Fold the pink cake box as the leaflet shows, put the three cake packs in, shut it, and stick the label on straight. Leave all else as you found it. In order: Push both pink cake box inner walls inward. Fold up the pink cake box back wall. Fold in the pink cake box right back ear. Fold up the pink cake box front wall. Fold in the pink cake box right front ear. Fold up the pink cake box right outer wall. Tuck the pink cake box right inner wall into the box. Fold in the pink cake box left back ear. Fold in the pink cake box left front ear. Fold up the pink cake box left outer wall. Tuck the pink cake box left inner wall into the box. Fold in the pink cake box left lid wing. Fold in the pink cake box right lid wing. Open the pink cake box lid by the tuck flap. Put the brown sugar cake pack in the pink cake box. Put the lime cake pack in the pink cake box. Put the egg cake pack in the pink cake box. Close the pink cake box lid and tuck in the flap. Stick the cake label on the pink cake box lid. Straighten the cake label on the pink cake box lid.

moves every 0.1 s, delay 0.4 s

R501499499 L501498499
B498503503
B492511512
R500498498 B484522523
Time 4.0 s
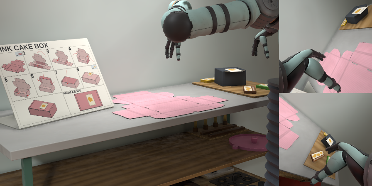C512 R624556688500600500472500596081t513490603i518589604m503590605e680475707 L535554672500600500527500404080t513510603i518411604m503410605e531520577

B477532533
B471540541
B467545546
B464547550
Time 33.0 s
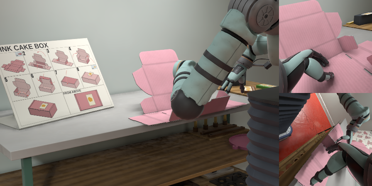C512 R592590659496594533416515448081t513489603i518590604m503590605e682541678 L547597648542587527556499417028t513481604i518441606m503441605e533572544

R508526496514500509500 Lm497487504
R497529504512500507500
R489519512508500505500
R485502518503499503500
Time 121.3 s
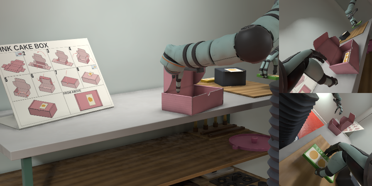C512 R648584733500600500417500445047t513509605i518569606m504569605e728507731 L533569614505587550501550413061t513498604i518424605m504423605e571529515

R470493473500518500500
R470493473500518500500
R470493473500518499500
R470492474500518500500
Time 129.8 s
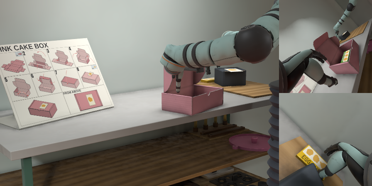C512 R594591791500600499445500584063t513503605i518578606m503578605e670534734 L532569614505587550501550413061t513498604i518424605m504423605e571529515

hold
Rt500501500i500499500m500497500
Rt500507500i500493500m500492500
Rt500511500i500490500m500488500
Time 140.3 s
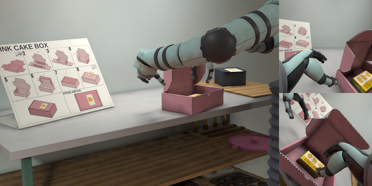C512 R559573652485598508426483565044t513511604i518568605m503567605e629543692 L514571633553561559572506430061t513498604i518424605m504423605e553531534

L521500510t500491500i500510500m500508500
R502498499 L520499505t500487500i500513500m500512500
L516498504t500488500i500513500m500512500
L512498505t500489500i500512500m500512500
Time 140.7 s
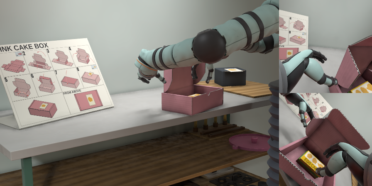C512 R559573652485598508426483565044t513511604i518568605m503567605e629543692 L517573645555557561575499433061t513498604i518424605m504423605e549532542

L509498506t500490500i500511500m500512500
L508498505t500490500i500511500m500512500
L507498505t500490500i500499500m500508500
L507497505t500496500m500505500e496496504
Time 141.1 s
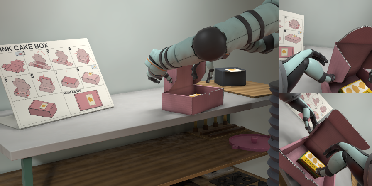C512 R559573652485598508426483565044t513511604i518568605m503567605e629543692 L524573647554557561575500434036t513485604i518438605m504436605e549530541

L506497505t500496500m500503500
L505498505t501499500i500503500m500501500
L505498505t501495498i500507499m500501499
L506498504t501491497i500511498m500503498
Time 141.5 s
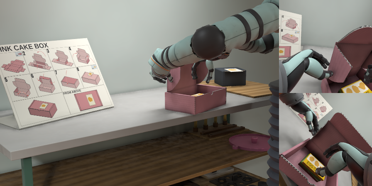C512 R559573652485598508426483565044t513511604i518568605m503567605e629543692 L527573650555557561575500434015t512475605i518445605m504448605e548529542

L505498504t501493498i500507499m500502499
L504498504t500498500i500503500
L503498504t500502501i500499501
L502498504t500502501i500499500
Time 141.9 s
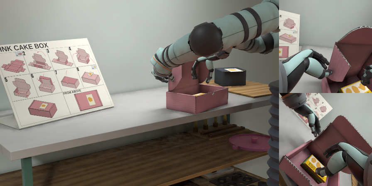C512 R559573652485598508426483565044t513511604i518568605m503567605e629543692 L528573652555557561575500434012t513472604i518445605m504450605e547528543

L502498504t500501500i500501499
L503498504t500499499m500501500
L503498504t500497499i500502500
L502498503t501496499i500502500m500502500
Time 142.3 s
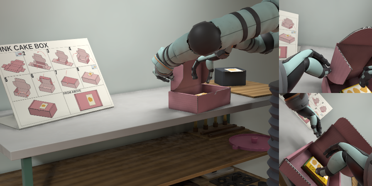C512 R559573652485598508426483565044t513511604i518568605m503567605e629543692 L529573653555557561575500434003t513467603i518451605m504452604e546527544

L502498502t501496499i500503500
Lt500501500i499500500m500500501
Lt500502501i500499500
Lt500503501m500499500
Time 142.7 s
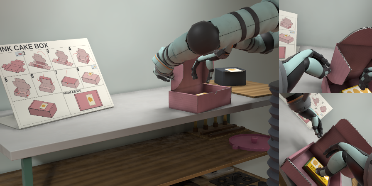C512 R559573652485598508426483565044t513511604i518568605m503567605e629543692 L530572655555557561575500434001t513466602i518452604m504453604e546527546

Lt500502501
Lt500505502i500498501m500498500
Lt500506502
L502498501i500499501
Lt500504501
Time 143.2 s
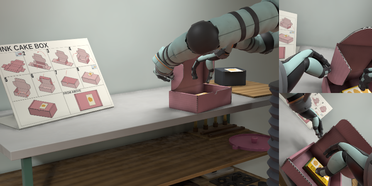C512 R559573652485598508426483565044t513511604i518568605m503567605e629543692 L530572655555557561575500434001t513466603i518452604m504453605e545527546

Lt500502501
hold
Lt500500501
L505498504500501500500t500505500i500494500m500494500
L511498509500503500500t500512499i500489500m500488500
R502497500 L515497512500505500500t501519498i500484500m500484500
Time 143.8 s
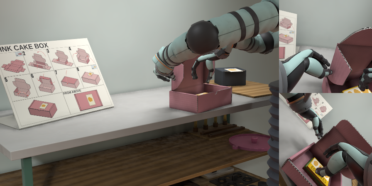C512 R559573652485598508426483565044t513511604i518568605m503567605e629543692 L530572656555557561575500434008t512472605i518451605m504451605e545527546

R502496500501500500500 L515497513500505501500t501520498i500486500m500486500
R502489500502501502500 L511497508500504501500t501517498
R502476499503502504500 L504495500t501511498
R502466498505502506500e494492494 L498496493500501500500t500501500
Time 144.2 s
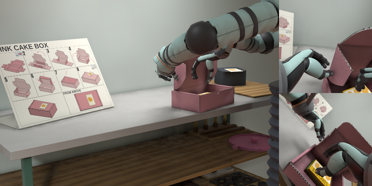C512 R559573652485598508426483565044t513511604i518568605m503567605e629543692 L533572658557557560573500431022t512478605i518444605m504444605e545527548

R502460498506503507500e489480498 L493496489t500494501
R503457498506503507500e485470500 L489496484t499492502
R503458498507503507500e485468500 L486495479
R499460500506503507500e488474498 L485498478499503501500t500506500i500491500m500491500
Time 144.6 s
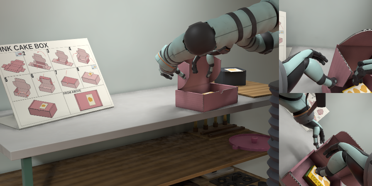C512 R559566652481597512428478566044t513511604i518568605m503567605e628543690 L536571660559557557569500428052t513497603i518433605m504433605e544528550

R493463505505502507500e492479499 L485505480498509502500t500513500i500486500m500486500
R489469510505501506500e495478504 L488511486498513503500t500516500i500484500m500484500
R487477513504500505500e496475507 L493514493498515504500
R486481513503500505500 L496516497497516505500
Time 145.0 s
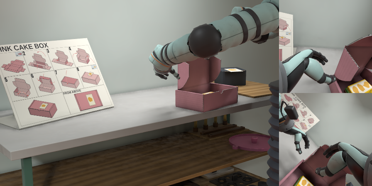C512 R559547651471593523434463566044t513511604i518568605m503567605e623532690 L530570652560558556569500427045t513490604i518432605m504432605e547529545

R485482514502500505500 L497516499497516505500
R483487515502499504500 L501516502497515505500
R481496519502499504500 L506517506497512504500
R480506521502499503500 L512517509498508503500
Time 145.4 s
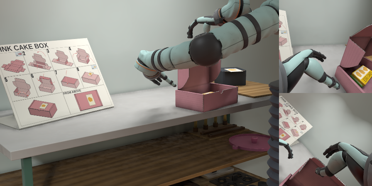C512 R552535656464589529438454564044t513511604i518568605m503567605e620523692 L525576646567562541552501415078t512506604i518415605m503416605e548535547

R481515521e502493507 L517515512
R487515515501500501500e501496504 L515510510
R496507507 L509503505
L503499501500500500500
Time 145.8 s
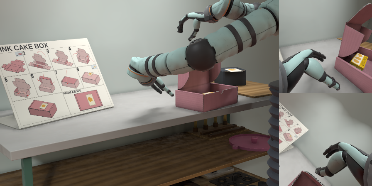C512 R543532664459585532441448562044t513511604i518568605m503567605e620515695 L526585647570567525533500406079t513507604i518415605m503415605e546539557

hold
R502499500
hold
hold
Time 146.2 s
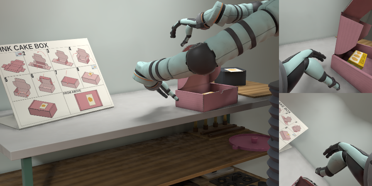C512 R538537669458584533441447561044t513511604i518568605m503567605e620513697 L530589650569568523532500405079t513507604i518415605m503415605e547543559

hold
R502499500
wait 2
R508500502 L509499504
R515501503499501501500 L517501509500501500500
R519502502 L521501511500502500500
R520503500 L520501510
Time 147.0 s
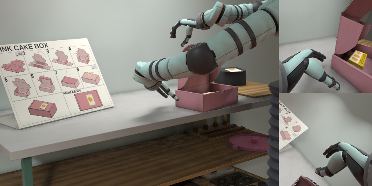C512 R538538669458584533441447561044t513511604i518568605m503567605e620513697 L530589650570568523532500405079t513507604i518415605m503415605e547543560

R521506492499501499500 L515500507e499499503
R523508485 L510499504e499498502
R523510480499501499500 Le500500502
R521512479499501498500 L503499499
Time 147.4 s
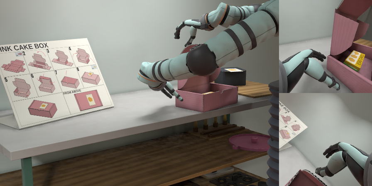C512 R543539670457584532442447562044t513511604i518568605m503567605e622516700 L536590653570568522530500405079t513507604i518415605m503415605e547544560

R520515479498500498500 L502498499
R520517480498500498500t500497500
R519519481498500497500t500496501
R518522482497500497500
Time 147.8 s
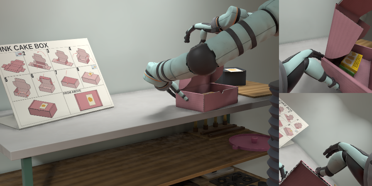C512 R551542665458585532442448563043t513512604i518568605m503567605e624525699 L540591655570568522530500405079t513507604i518415605m503415605e547543560

R517529483495500496500t500495501
R516533484494500495500
R510529490496501495500 L502499500
R504523498498501497500t501498500
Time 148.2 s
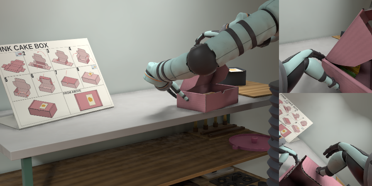C512 R560549656461587529441452565041t513514604i518568605m503567605e626538692 L541591655570568522530500405079t513507604i518415605m503415605e547543560

R499518503498500499500e501498507 L502498499
R496515506e501498507 L502498499
R494511508t501501499 L502498499
R493508510t501504499 L503498499500501501500
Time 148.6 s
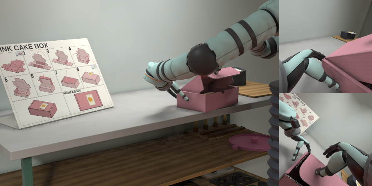C512 R567564649468592522438462568046t512509605i518568605m503567605e630548687 L541591655570568522530500405079t513507604i518415605m503415605e547543560

R491506512t501506500 L503499499
R490504513t501509500 L503499498i501504501
R493501509t502511500 Li501506502
Rt502513500 Li502508503
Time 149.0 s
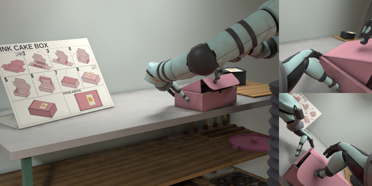C512 R565571650469593521437464569049t513506605i518568605m503567605e631548690 L541591655570568522530500405080t513507604i518413605m503415605e547543559

Rt504515500 Li502510503
Rt505517500 Li503512504m501503501
Rt505518500 L505499499500501500500i503513504m501504501
Rt506520499 Li503513504
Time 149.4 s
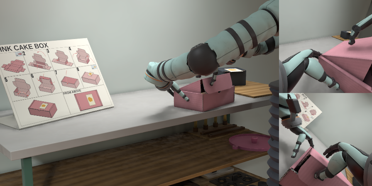C512 R561573654469593520437464569053t510502604i518568605m503567605e630544693 L541591654570568522530500405080t513507604i516409603m503412605e547543559

Rt506521499 Li503514504m501504501
Rt507523499 Li503515504m501504501
Rt508524499 Li503516504
R498494503t508525498 Li503517504
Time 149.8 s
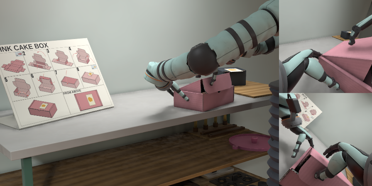C512 R561573654469593520437464569052t510503604i518568605m503567605e630544693 L541590654570568522531500405080t513507604i517409603m503413605e547543559

R497490504t508526498 Li503517504
R496490506t509526497 Li503518504m501504500
R494492507
R493496508t509525496e495488504 Li504519504m501502500
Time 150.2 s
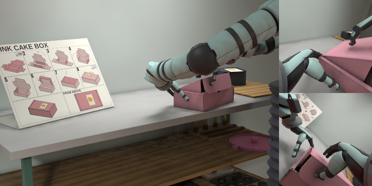C512 R562573654469593520437465569051t510504604i518568605m503567605e630544693 L540590654570568523531500405080t513507604i517410604m503414605e547543559

R492500508t510526496
R493501507t511527496 Li505520504m501501500
Rt513530496
R496502505t513532495 Li505521504m501500500
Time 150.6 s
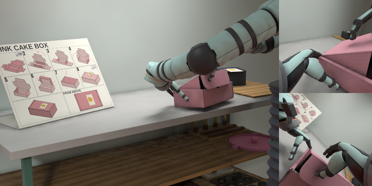C512 R560570655470593519436465569048t510507604i518568605m503567605e629543694 L540590654570568523532499405080t513507604i516412604m503416606e547543559

Rt514533495 Li505522504
R497503504502501502500t515534494 L508500499i505523504
R502506501502498502500 L507500499501501501500
R506509498501495503500t515533494 L507499499501498501500i506524504
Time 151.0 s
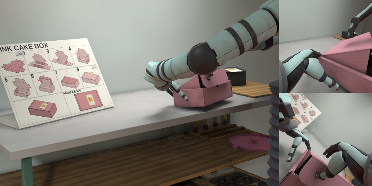C512 R559569656470593519436465569050t508505604i518568605m503567605e628540695 L540590654570568523532499405080t513507604i516411604m504416605e547543559

R508509497501493503500t514530494 L506499499500497501500
R508507497502493502500 L505500500500497501500i505523503m500499500
R508500496502496502500 L505499500501497501500i504522502m499499500
R507491496t505518495 L505499499501497501500
R503480498502500503500t503512497e497495500 L504497499
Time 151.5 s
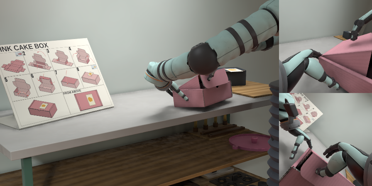C512 R561571655469593518433465565043t513512604i518568605m503567605e629541696 L540590655569568526536499407080t513507604i517413605m504416605e547543558

R498472502503500504500t499506498e494489501 L503495500500500500500i502511501
R494467506504500504500t497501500e494487502 L502493501i500504501
R493463507504500504500t496497501i500499500e494486502 L501493502i499498501
R496463505503501504500t497492502m500498500e494488500 L501494501i498494500
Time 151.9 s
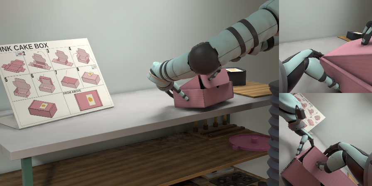C512 R565570653466593516429464560029t522527602i518568605m503568605e631542698 L540591655566568531543499410074t513507604i521424607m504415606e548542555

R500466502503501504500t494488503m500499500e495492498 Li498490499
R501478500502500503500t494485502 Li497487498
Rt494487501 L501498500i497489498
R502498500 Li498493498
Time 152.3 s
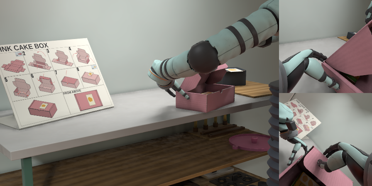C512 R563557655461590520430457557026t521530601i518568605m503568605e629537699 L540589655566568531543499410071t513507604i522431608m503415606e547541555

Rm500501500
R502499499 L502498499
R501501497 L503498492501500501500
R502503494501500500500 L503499486
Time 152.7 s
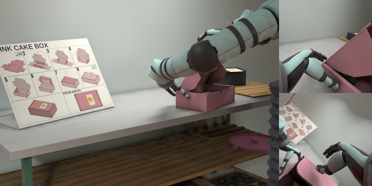C512 R562548655458588523432453557037t515518604i518568605m503567605e627535698 L540588655566568531543499410077t513507604i519420607m503415606e547541555

R504507493 L503499490
R507511495500500499500 L503498496
R510516494498500498500 L503499499
R512520492497500497500e504511497
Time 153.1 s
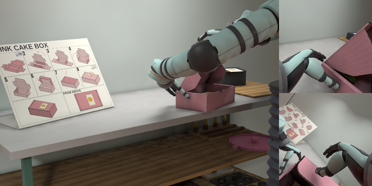C512 R562548655458588523432453557044t513511604i518568605m503568605e627535698 L540588654566568531543500410079t513507604i518415605m503415606e548540553

R512523492496500496500 L502498499
R510524493497500496500 L502498499
R506521496498500497500
R501518500498500498500t499499501 L502498500
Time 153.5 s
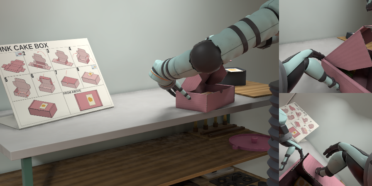C512 R564554652460589523432454557044t513511604i518568605m503568605e628539696 L540588651566568531543500410079t513507604i518415605m503415606e548540551

R497514504t500499501e498492506 L502498499
R495512506 L503499499
R493509507
R491507509t500503500 L503498499
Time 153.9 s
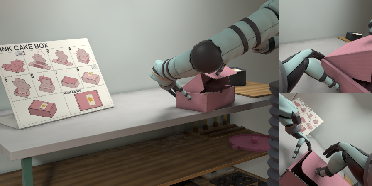C512 R568565649465592519429461559044t513511604i518568605m503568605e630544694 L541588651566568531543500410079t513507604i518415605m503415606e549540551

R490506510t500504500 L503498499
R490504510500500500500t500506500 L503499499i501504501
R494502506
R498500503500500500500t501508499 Li501506502
